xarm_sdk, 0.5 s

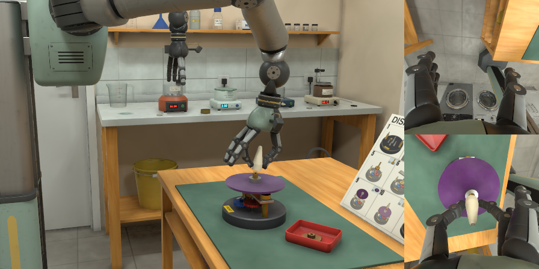R 501 -215 1007, -16 -2 -99, -99 0 16, 21, tips 0 -19 145, 23 84 143, 0 19 146, -23 78 145. L 440 429 1165, 0 0 -100, 0 -100 0, 126, tips 0 76 145, 23 -74 147, 0 -74 147, -23 -74 147. Base. Camera 59 -1200 1320, 28 94 -22, 96 -28 1
right.set_servo_cartesian([500.9, -215.1, 1007.5, 170.7, -0.9, -89.9])
right.set_gripper_position(138)
right.move_thumb(0.0, -19.3, 144.6)
right.move_index(23.0, 83.8, 142.9)
right.move_middle(0.0, 18.9, 146.0)
right.move_ring(-23.0, 78.1, 144.5)
left.set_servo_cartesian([440.5, 428.8, 1165.4, 179.9, 0.1, 0.0])
left.set_gripper_position(850)
left.move_thumb(0.0, 75.7, 144.9)
left.move_index(23.0, -74.1, 146.5)
left.move_middle(0.0, -74.1, 146.5)
left.move_ring(-23.0, -74.1, 146.5)
base.move(0.0, 0.0, 0.0)

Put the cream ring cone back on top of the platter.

right.set_servo_cartesian([502.5, -213.2, 1001.8, 169.1, -5.6, -89.1])
right.set_gripper_position(41)
right.move_thumb(0.0, -8.7, 140.6)
right.move_index(23.0, 84.2, 142.6)
right.move_middle(0.0, 3.1, 140.1)
right.move_ring(-23.0, 78.2, 144.4)
left.set_servo_cartesian([440.8, 429.9, 1164.9, 179.9, 0.0, 0.0])
